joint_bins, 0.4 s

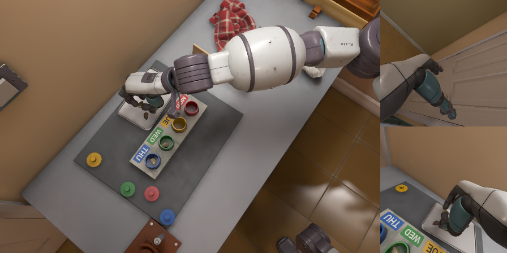R joints 130 19 -95 84 71 -48 50, 877 163 70, 1 21 -98, 88 46 10, 1, tips 24 42 133, 27 71 135, 9 55 82. L joints 97 115 -30 134 -124 93 0, 493 657 439, 92 36 -18, 40 -81 43, 119, tips 21 14 152, 30 -130 154, 6 -130 154. Torso joints 277. Base. Camera 551 271 870, 22 -22 -95, -62 -78 4

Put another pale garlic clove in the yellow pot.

126 147 131 171 84 107 222 1 128 128 128 129 127 128 128 128 128 128 128 128 128 128 128 128 255 128 128 128 128 128 128 128 128 128 128 128 128 128
